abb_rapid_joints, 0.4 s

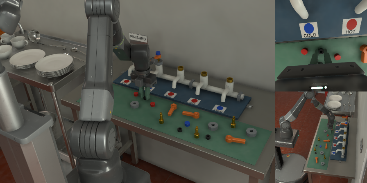R joints -24 49 85 0 46 24, 558 152 17, 0 0 -100, 0 -100 0, 17. Torso joints 452. Base. Camera -482 -611 894, 66 51 -55, 56 -82 -9
MoveAbsJ [-24.1,49.1,85.1,0.0,45.9,24.1], vmax, fine, tool0;
g_MoveTo 16.9;
Set_torso [451.7];
Set_base [0.0,0.0,0.0];

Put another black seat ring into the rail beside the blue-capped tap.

MoveAbsJ [-21.7,47.2,80.3,0.0,52.6,21.7], vmax, fine, tool0;
g_MoveTo 7.4;
Set_base [-0.2,0.0,0.0];
